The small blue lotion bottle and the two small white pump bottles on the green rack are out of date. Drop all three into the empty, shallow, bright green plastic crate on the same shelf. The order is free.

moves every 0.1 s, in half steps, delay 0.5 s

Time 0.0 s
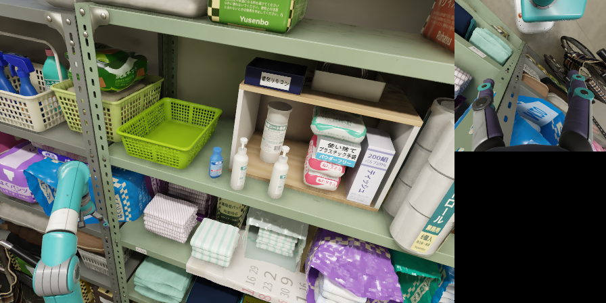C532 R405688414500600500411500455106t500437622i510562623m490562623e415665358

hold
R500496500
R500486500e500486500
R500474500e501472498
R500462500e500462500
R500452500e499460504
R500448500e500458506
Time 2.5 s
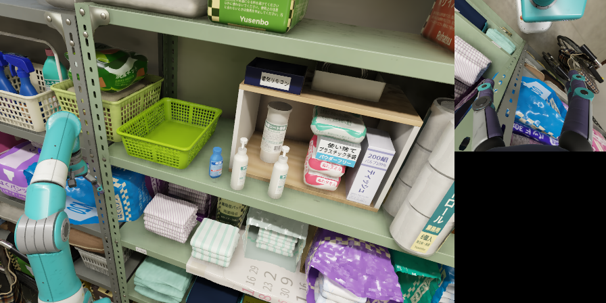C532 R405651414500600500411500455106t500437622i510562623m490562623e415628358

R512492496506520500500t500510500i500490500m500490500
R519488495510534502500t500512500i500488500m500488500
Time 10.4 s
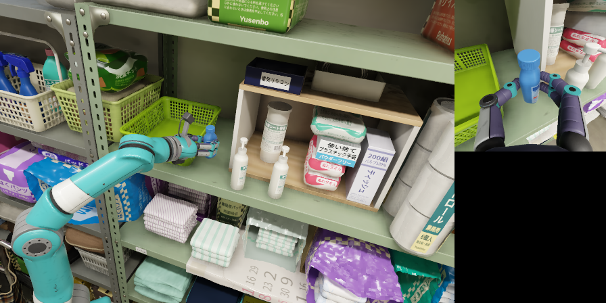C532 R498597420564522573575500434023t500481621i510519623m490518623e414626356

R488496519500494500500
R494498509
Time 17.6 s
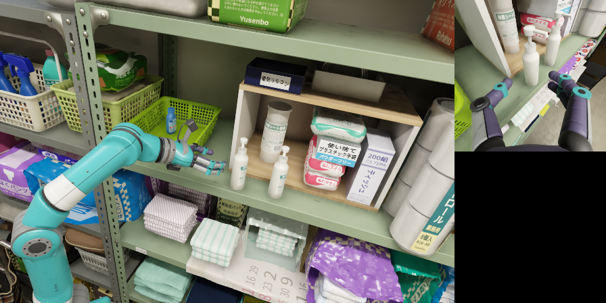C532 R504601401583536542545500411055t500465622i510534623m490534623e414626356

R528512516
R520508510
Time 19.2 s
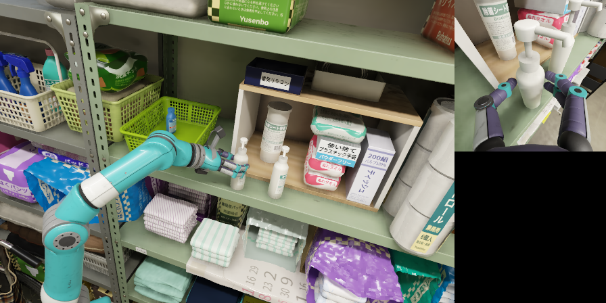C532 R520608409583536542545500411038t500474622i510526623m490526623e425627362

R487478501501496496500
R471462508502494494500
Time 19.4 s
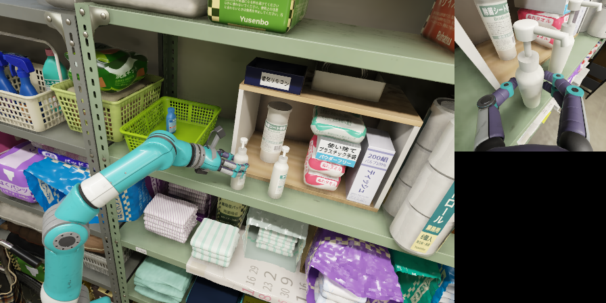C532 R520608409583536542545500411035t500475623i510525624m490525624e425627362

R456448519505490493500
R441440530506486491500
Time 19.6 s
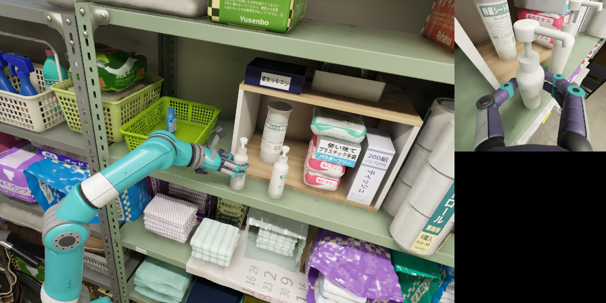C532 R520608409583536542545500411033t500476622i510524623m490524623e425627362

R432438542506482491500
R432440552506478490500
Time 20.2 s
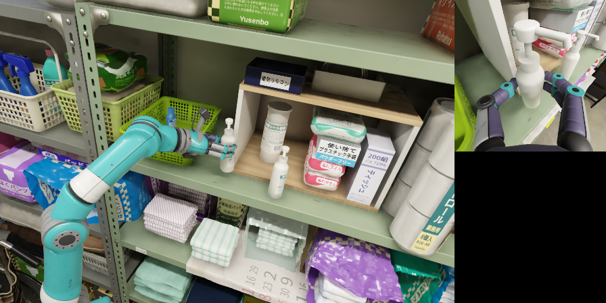C532 R508595414581529551553500415033t500477622i510524623m490524623e424627362

R465484551505484493500
R477492536503488497500
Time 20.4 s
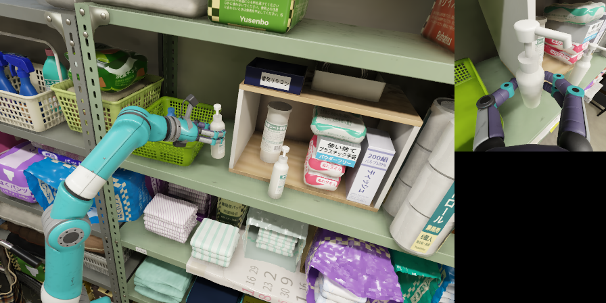C532 R501589420578525558560500420033t500477622i510524623m490524623e425627363

R483496521503492499500
R494498510
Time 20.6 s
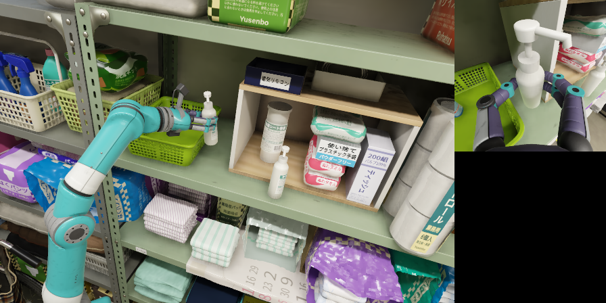C532 R495584428574519565566500425033t500477622i510524623m490524623e425627366

hold
hold
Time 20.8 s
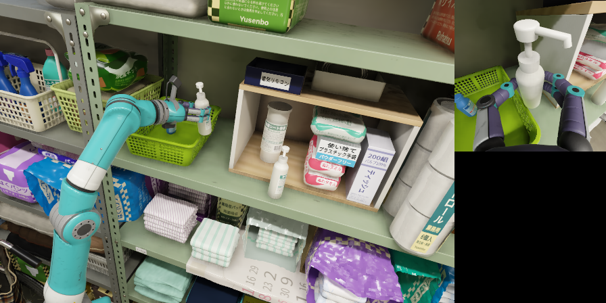C532 R490581434570516570571500429033t500477622i510524623m490524623e427628369

hold
R494502509500496500500
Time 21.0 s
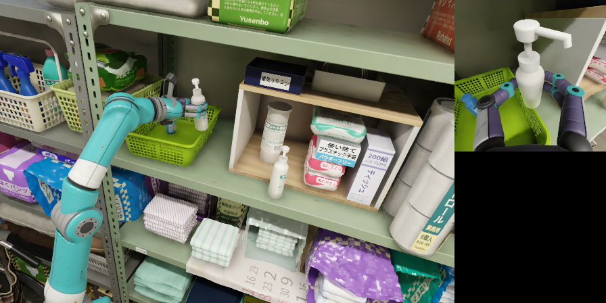C532 R488580437568514572573500432033t500477622i510524623m490524623e427628370

R486502520500494500500
R477506536500490500500
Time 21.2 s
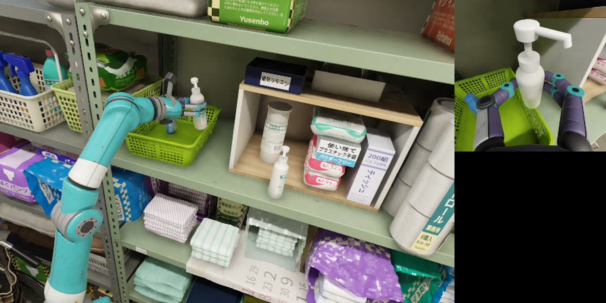C532 R487580438567514573574500432033t500477622i510524623m490524623e427628371

R472516554499486502500
R471534566493482506500
R474548571489482506500
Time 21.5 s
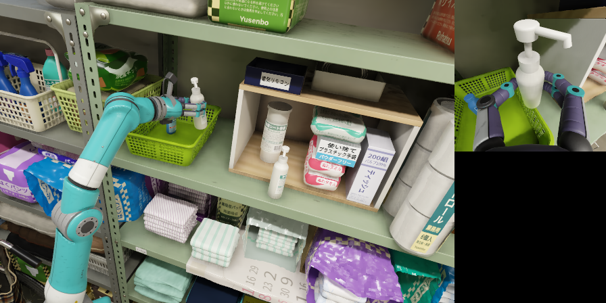C532 R487580439567514573574500433033t500477622i510524623m490524623e427628371

R484560567486486507500
R492562557486490509500
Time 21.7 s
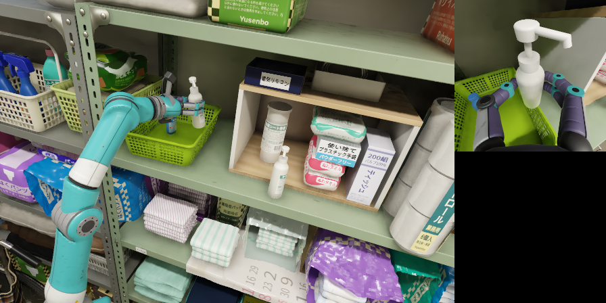C532 R485580441565514575576500435033t500477622i510524623m490524623e427629371

R497558544488492508500
R501552535489492506500
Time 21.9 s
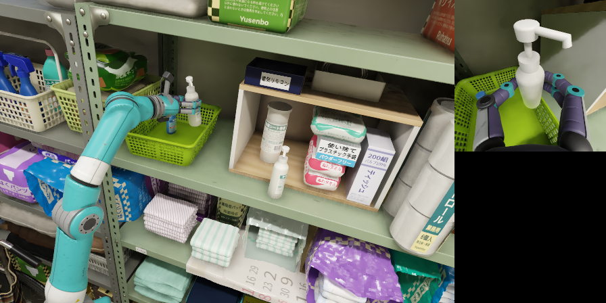C532 R482583448560515579579500439033t500477622i510524623m490524623e427629373

R501544524489494506500
R504536517491498505500
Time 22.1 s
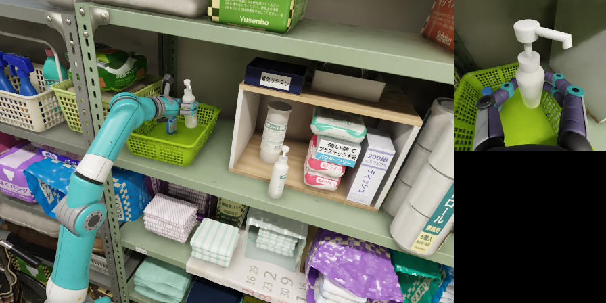C532 R479589456555521581583500444033t500477622i510524623m490524623e427630375

R504526512494498504500
R500514504497498503500
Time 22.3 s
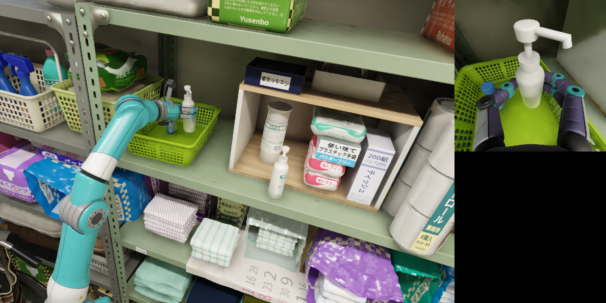C532 R479596462551527582585500447033t500477622i510524623m490524623e428630378

R500506500
hold
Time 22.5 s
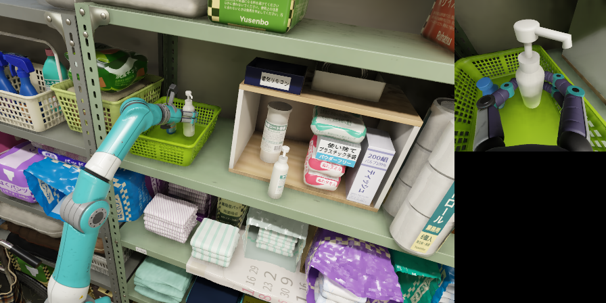C532 R479601465548531582586499449033t500477622i510524623m490524623e428631378

R500500500
hold
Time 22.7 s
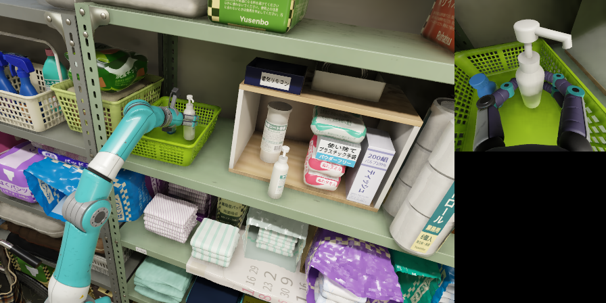C532 R480605467547534581587500450033t500477622i510524623m490524623e428631379

Rt500512497i500490498m500490498
Rt500504499i500497499m500497499
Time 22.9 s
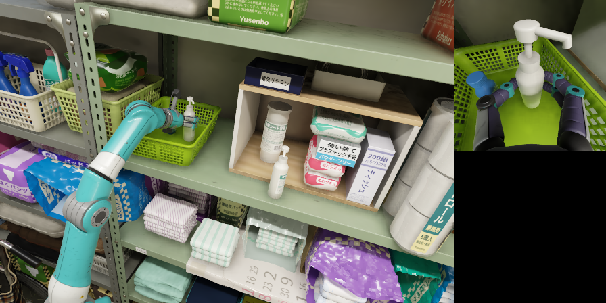C532 R479607467546536581587500451033t500477622i510524623m490524623e429631380

Rt500499500i500501500m500501500
Rt500498500i500502500m500502500
Rt500497500i500503500m500503500
Rt500496500i500504500m500504500
Rt500490500i500510500m500509500
hold
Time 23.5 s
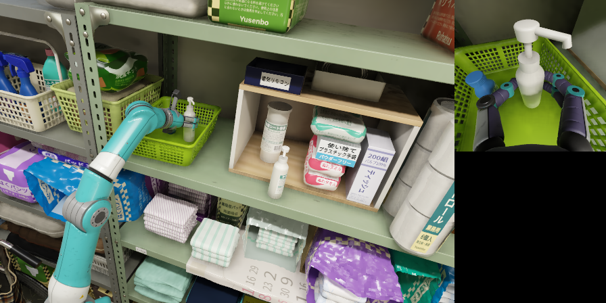C532 R480607467546536581587500450034t500476622i510524623m490524623e429631380

Rt500493500m500506500
hold
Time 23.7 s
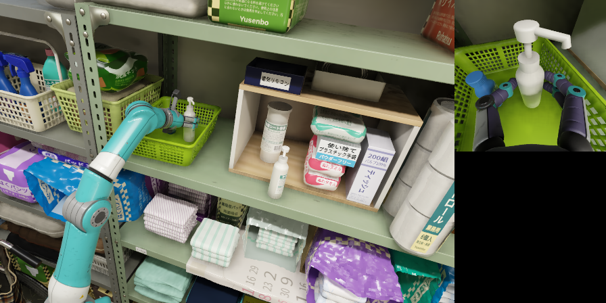C532 R480607467546536581587500450037t500474622i510526623m490526623e429631380

R499500497i500501500
R496494490500502500500m500501500
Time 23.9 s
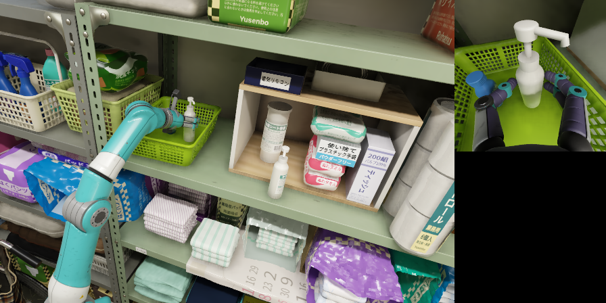C532 R479607467546536581587500450042t500472622i510528623m490528623e429631380

R487486478499504502500
R481474456500506500500
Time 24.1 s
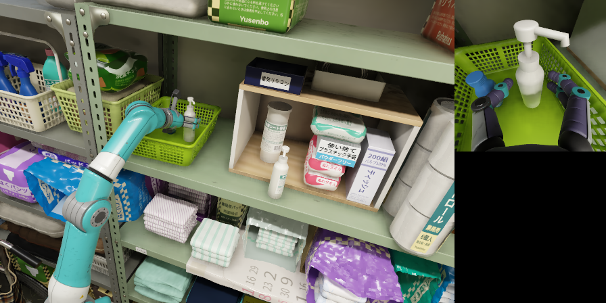C532 R480607467546536581587500450054t500466622i510534623m490533623e429631380

R480466436499508497500
R492462417501514496500
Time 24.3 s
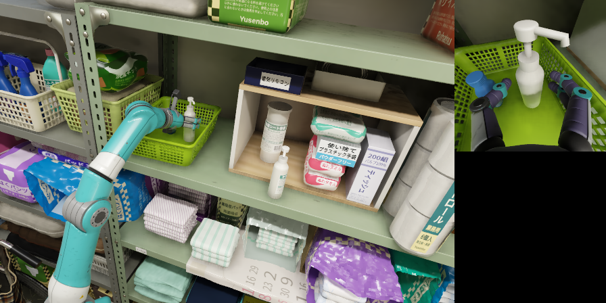C532 R479607467546536581587500450057t500464622i510536623m490535623e429631380

R512464406505520493500
R536472405507528492500
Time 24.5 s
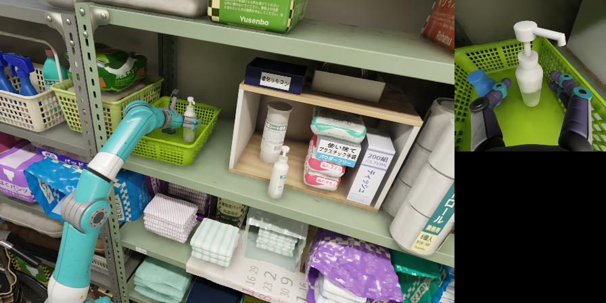C532 R479606466547536581586500450057t500464622i510536623m490535623e428631379

R553482409507532494500
R566496416506534496500
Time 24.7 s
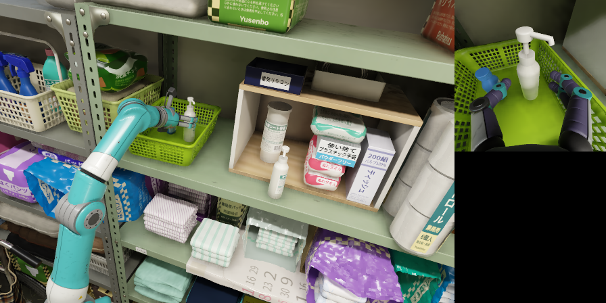C532 R477603460549536580585500448057t500464622i510536623m490535623e426630376

R572508421505534498500
R574512422503534499500
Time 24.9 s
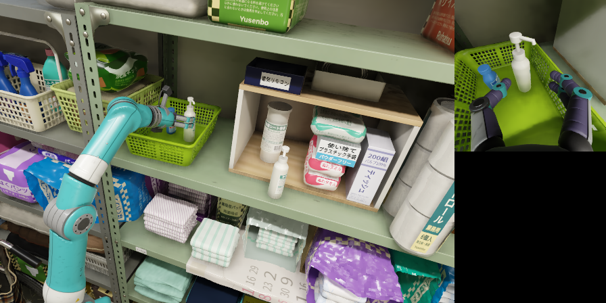C532 R477598451554534577582499443057t500464622i510536623m490535623e423628371

R577514425501536498500
R580518429500536500500
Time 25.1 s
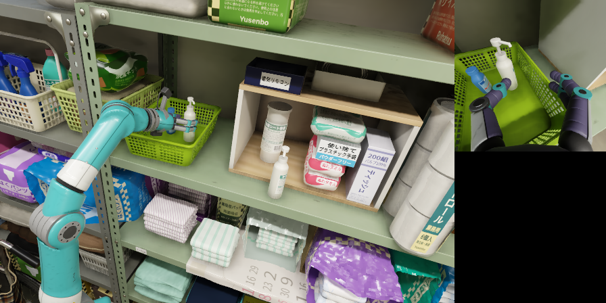C532 R481596440563530572575499434057t500464622i510536623m490535623e420627364

R584518430500534500500
R586518435500534500500
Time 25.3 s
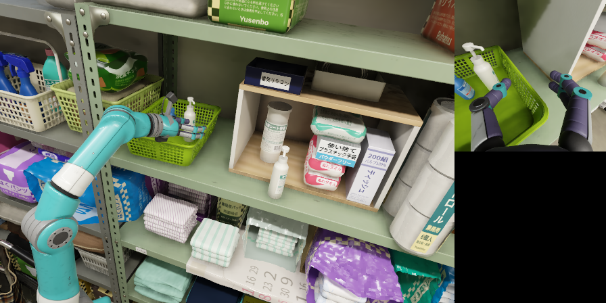C532 R489595431572527564567499425057t500464622i510536623m490535623e418626360

R583518443500532500500
R573514456498528499500
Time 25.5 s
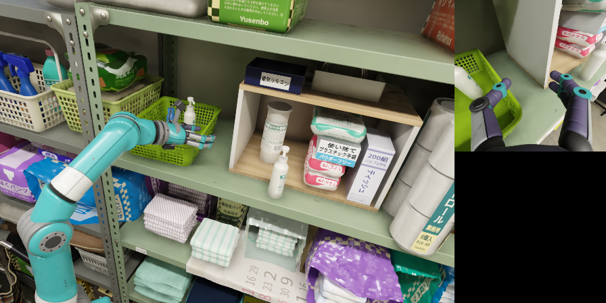C532 R497597422579527555557500418057t500464622i510536623m490535623e417626358

R559512465499522497500
R542510476501516498500
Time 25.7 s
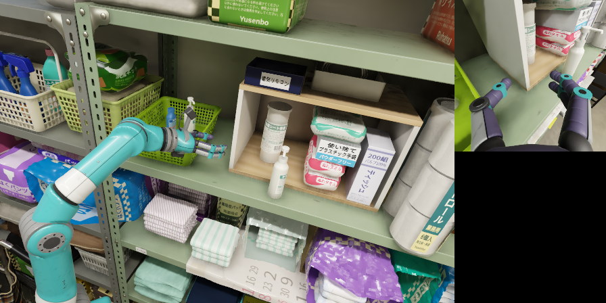C532 R505598414585526545546500411057t500464622i510536623m490535623e417626358

R526506484500510500500
R514502493500506500500
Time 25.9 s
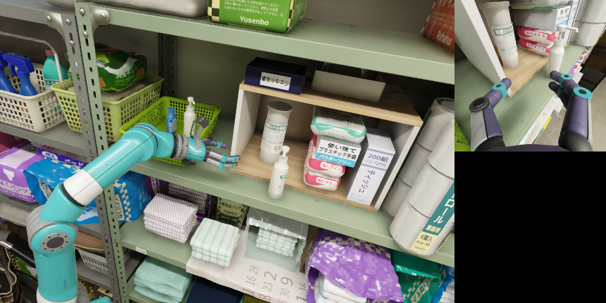C532 R514600407590526534535500406057t500464622i510536623m490535623e419626359

hold
hold
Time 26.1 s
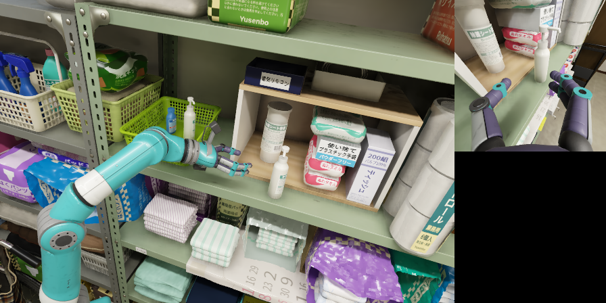C532 R522602402593526526527500404057t500464622i510536623m490535623e423627361

hold
R509502504t500501500i500499500m500499500
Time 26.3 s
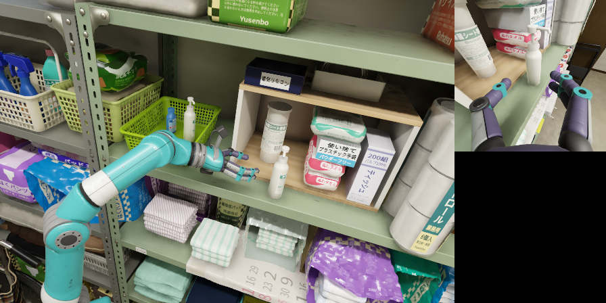C532 R526603400594526521522500402057t500464622i510536623m490535623e425627362

R521506506
R539512509
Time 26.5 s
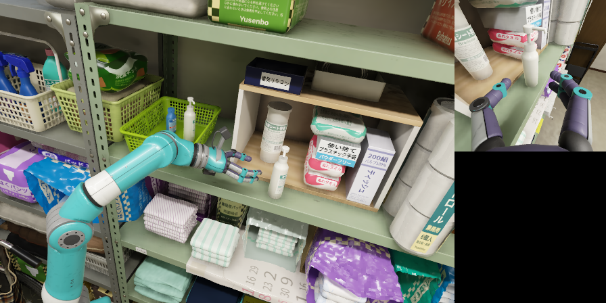C532 R527603399595526520520500402057t500464622i510536623m490535623e427627363

R551514512
R553514513
R549514511
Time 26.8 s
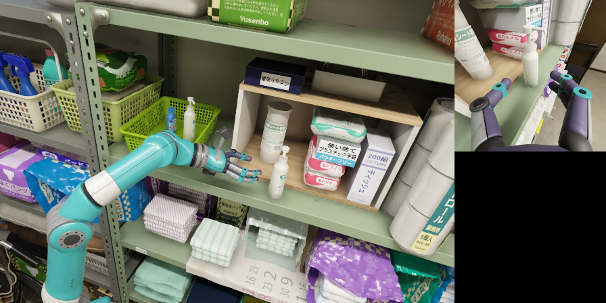C532 R527603399595526519520500402057t500464622i510536623m490535623e427627363

R539510509
R532508506
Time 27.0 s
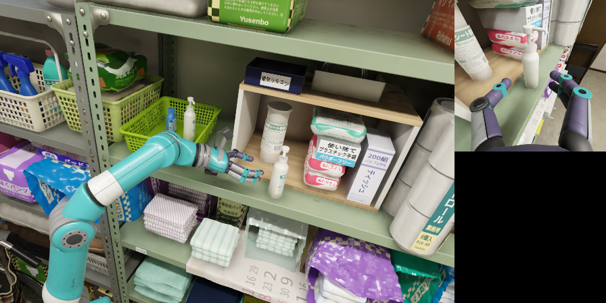C532 R529603400595526519520500402057t500464622i510535623m490535623e428628364

R522506504
R514504503
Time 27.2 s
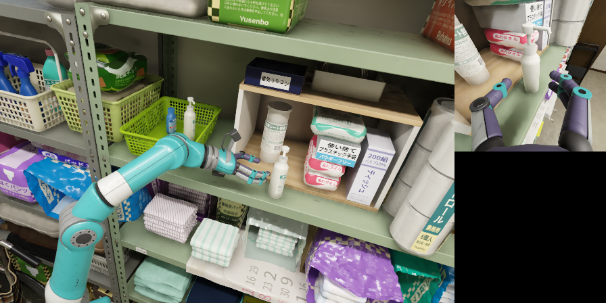C532 R534605401595526520520500402056t500464622i510535623m490535623e433629366

hold
R502500501
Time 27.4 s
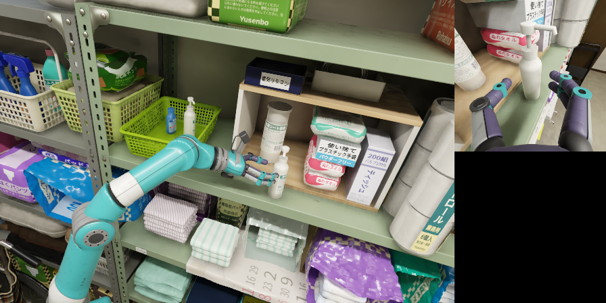C532 R540606402595526519520500402056t500464622i510535623m490535623e439631368

hold
hold
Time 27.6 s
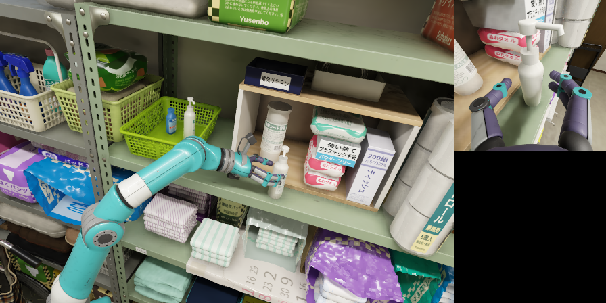C532 R543607403595526519520500402056t500464622i510535623m490535623e442632370

R500500500t500508500i500492500m500492500
Rt500512500i500488500m500488500
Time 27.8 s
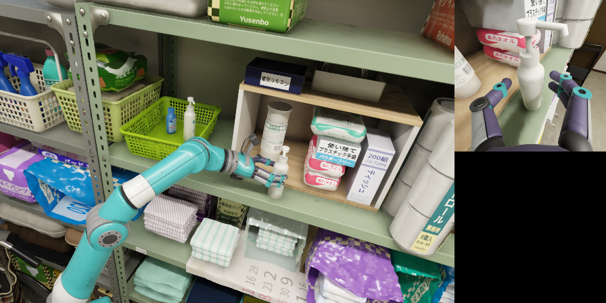C532 R545608403595526519520500402056t500464622i510535623m490535623e444633370

Rt500512500i500488500m500488500
Rt500512500i500488500m500488500
Rt500501499i500499499m500499499
Rt500506497i500496498m500496498
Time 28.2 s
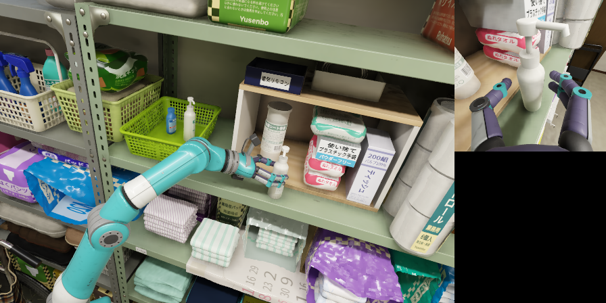C532 R545608404595526519520500402056t500464622i510535623m490535623e444633370

Rt500513495i500491497m500492497
Rt500515495i500489497m500490497
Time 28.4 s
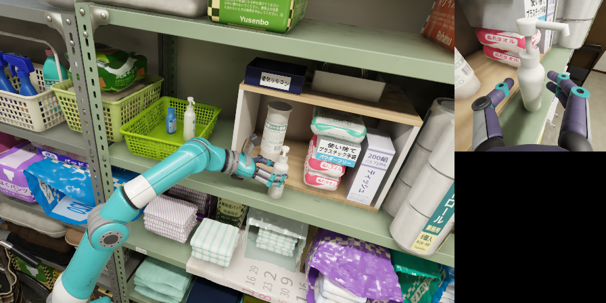C532 R545608403595526519520500402045t500470622i510529623m490529623e444633370

R496494499t500516495i500488497m500488497
R490486498501498498500t500515496
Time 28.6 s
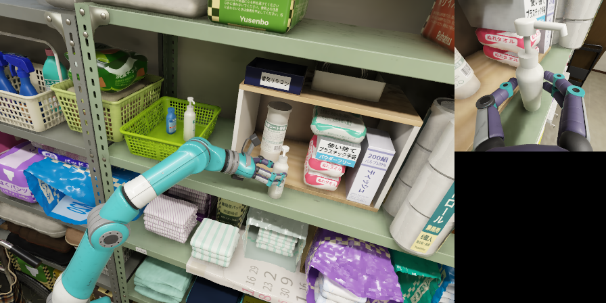C532 R545608403595526519520500402035t500475623i510524624m490524624e444633370

R478474500502494494500i500487497
R461462502502490494500
